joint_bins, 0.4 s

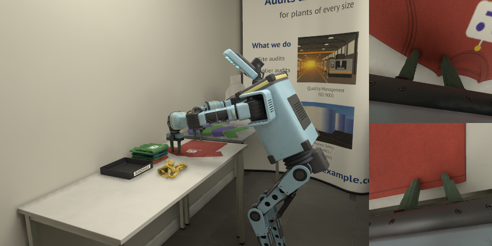R joints 108 21 -91 59 85 -81 -52, 639 -172 24, 0 1 -100, 100 1 0, 42. L joints 106 19 -88 59 82 -83 -50, 634 159 21, -1 0 -100, -100 1 1, 42. Torso joints 389. Base. Camera -474 1923 616, 50 -85 -19, -87 -50 -4

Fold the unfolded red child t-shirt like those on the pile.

125 126 128 124 127 130 125 97 126 126 128 123 127 130 126 98 128 128 128 128
